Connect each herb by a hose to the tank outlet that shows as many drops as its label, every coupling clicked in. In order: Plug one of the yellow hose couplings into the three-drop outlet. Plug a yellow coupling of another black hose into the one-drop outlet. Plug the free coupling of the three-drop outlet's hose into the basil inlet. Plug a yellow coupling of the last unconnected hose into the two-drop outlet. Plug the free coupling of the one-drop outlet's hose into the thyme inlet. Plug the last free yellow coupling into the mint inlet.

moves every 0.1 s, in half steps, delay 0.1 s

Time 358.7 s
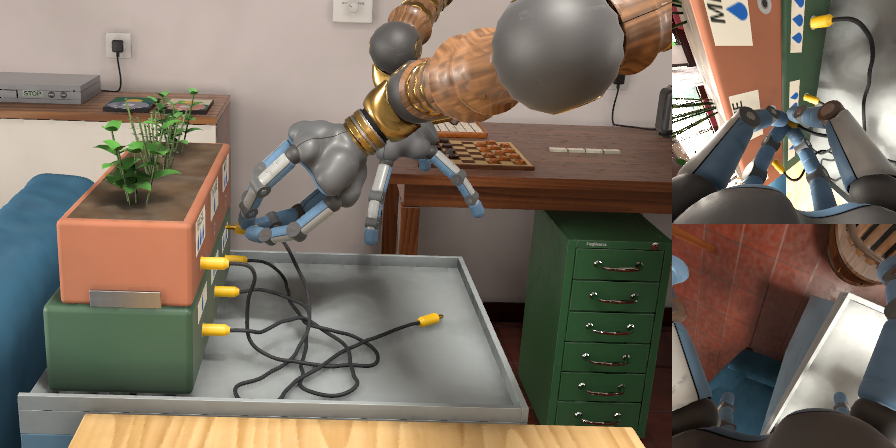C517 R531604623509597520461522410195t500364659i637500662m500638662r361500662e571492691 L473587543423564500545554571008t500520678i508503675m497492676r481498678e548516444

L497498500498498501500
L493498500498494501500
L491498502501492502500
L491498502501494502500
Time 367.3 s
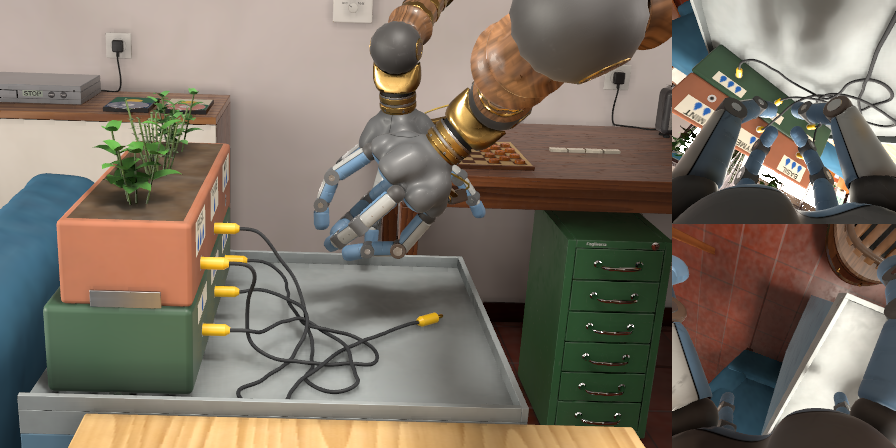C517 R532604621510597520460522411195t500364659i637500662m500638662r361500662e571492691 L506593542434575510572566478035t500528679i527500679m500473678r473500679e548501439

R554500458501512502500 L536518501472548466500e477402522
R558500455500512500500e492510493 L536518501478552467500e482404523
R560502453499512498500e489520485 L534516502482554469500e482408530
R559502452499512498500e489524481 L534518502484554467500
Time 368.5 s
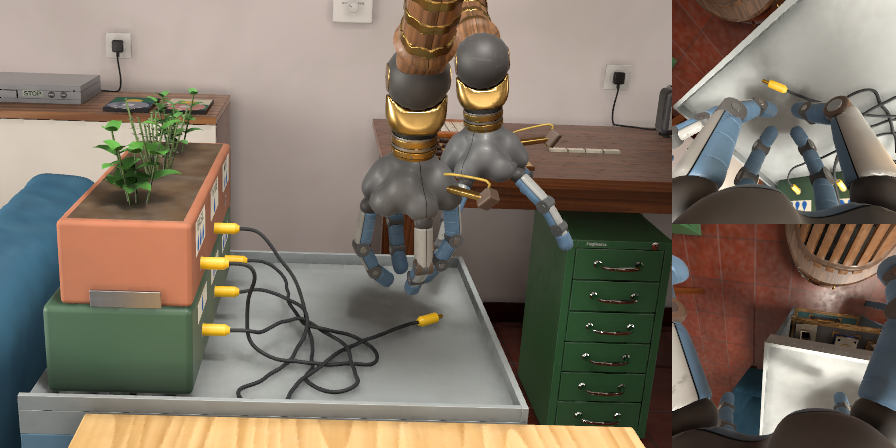C517 R565605594514597517438522425195t500364659i637500662m500638662r361500662e564503679 L529606544507598519515518403035t500528679i527500679m500473678r473500679e540471451

R517510463500506500500 L527526503509540481500e510602466
R506514464500504500500 L524530505506532488500e502576493
R501514464499504498500 L518532507504518492500e496550508
R500514466499504498500 L512530506502508496500e496532508
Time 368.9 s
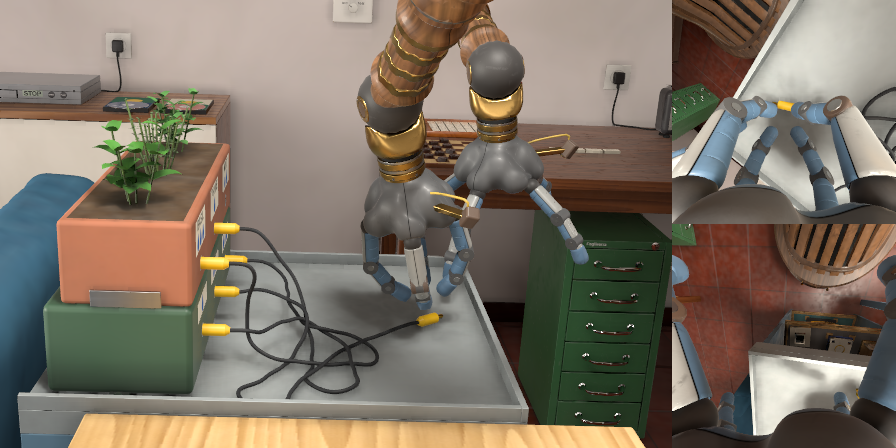C517 R568608585515597517435523428195t500364659i637500662m500638662r361500662e561508672 L535612544525595521492523403035t500528679i527500679m500473679r473500679e542488447

R501516464498504501500 L508522504
R501516464498504501500 L505514504
R503510470500504500500
R502508479 L503500500
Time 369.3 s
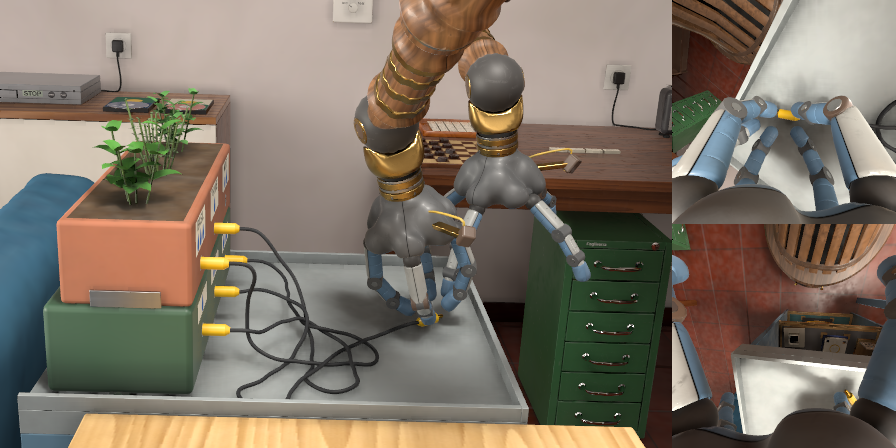C517 R568611578516597516432523430195t500364659i637500662m500638662r361500662e558512665 L536616545526594521490524403035t500528679i527500679m500473679r473500679e541491448

R502504489
hold
hold
hold
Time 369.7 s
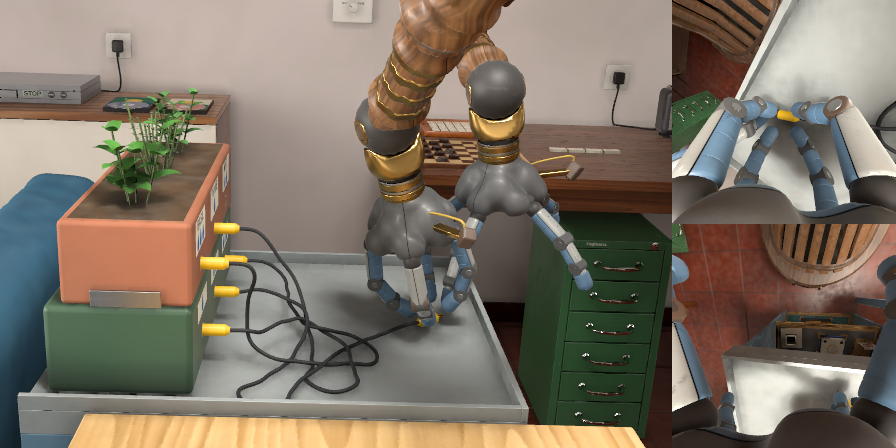C517 R568612575516597516432523430195t500364659i637500662m500638662r361500662e558513663 L536616545526594521490524403035t500528679i527500679m500473679r473500679e541491448

hold
R497504500498500501500 L504504505
R495510496 L506508505
R495514496498500501500 L505510504
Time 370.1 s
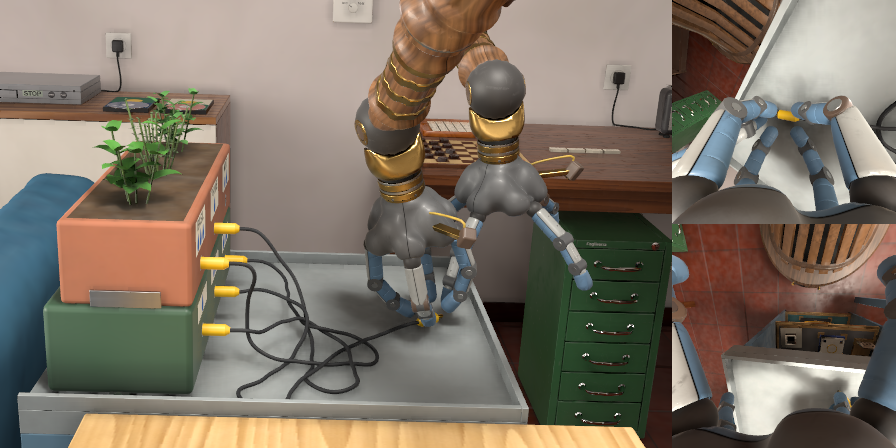C517 R567613575516597516432522430195t500364659i637500662m500638662r361500662e558514663 L536617545526594521490524403035t500528679i527500679m500473679r473500679e541492448

R495512496498500504500 L502508503
R496510498 L502506503
R502510499
R504510502
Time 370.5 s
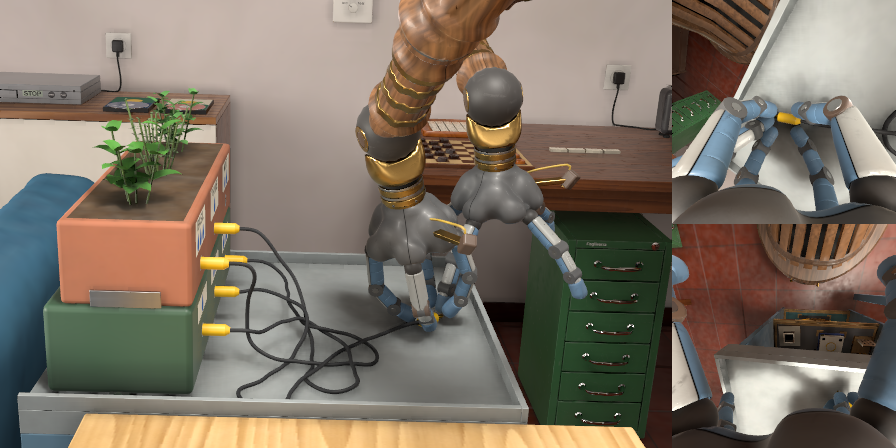C517 R566616574514598515432521430195t500364659i637500662m500638662r361500662e558516663 L536619545526594521490524403034t500527678i527500679m500473679r473500679e541493449

R505508504
R505506504
hold
Rm499501500
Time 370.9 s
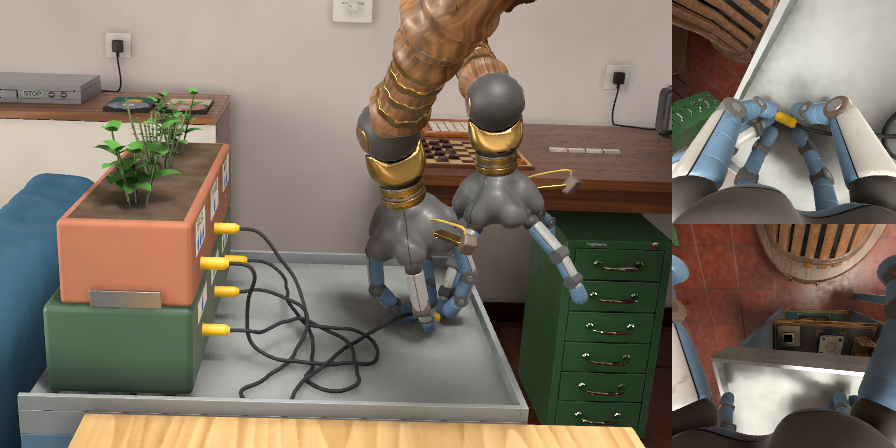C517 R567617574514598514431519430195t500364659i637500662m500638662r361500662e559516664 L536619546526594520490524403034t500527679i527500679m500473679r473500679e541493449

R501502502 Lt500500501
Re497496492 Lt500496500i495500500m500504500r505500500
hold
Rm500498501 L503500500t500495500i494500500m500504500
